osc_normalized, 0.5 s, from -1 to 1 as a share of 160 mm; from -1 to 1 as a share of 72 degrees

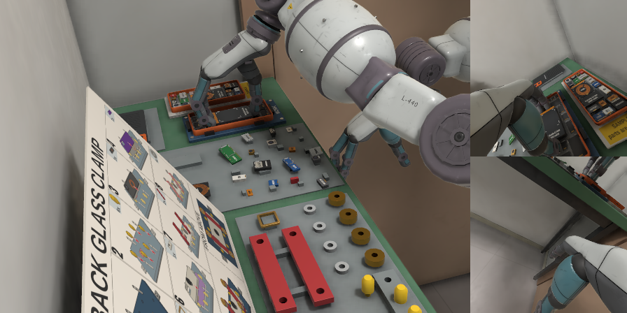R 351 -147 677, -9 -2 -100, 100 3 -9, 119, tips 21 -14 152, 30 130 154, 6 130 154. L 646 -91 883, 2 -1 -100, -98 -21 -1, 70, tips 20 -12 153, 30 -102 155, 6 -103 155. Base. Camera 585 902 1407, 6 -84 -54, -99 1 -11

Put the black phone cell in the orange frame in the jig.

[0.000, 0.000, 0.000, 0.000, 0.000, 0.000, -1.00, 0.000, 0.000, 0.000, 0.000, 0.000, 0.000, 0.000, 0.000, 0.000, 0.000, 0.000, 0.000, 0.000, 0.000, 0.000, -0.30, 0.000, 0.034, 0.000, 0.000, -0.033, 0.000, 0.000, -0.033, 0.000, 0.000, 0.000, 0.000]
